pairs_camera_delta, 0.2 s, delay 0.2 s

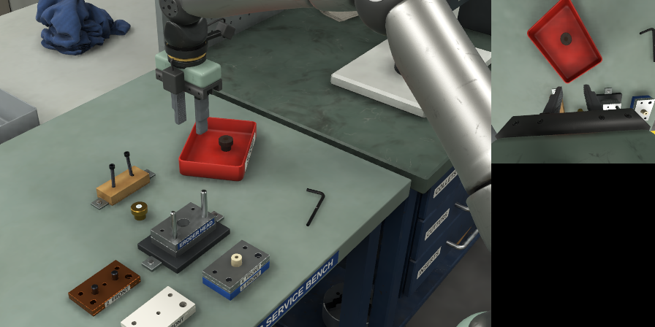R -95 -74 1187, 0 81 58, 76 38 -53, 41. Camera 741, 0 -82 -58

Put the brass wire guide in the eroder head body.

position x=-57 y=+48 z=-66 rotation rx=-0.2 ry=+0.0 rz=+0.0 grip=+7
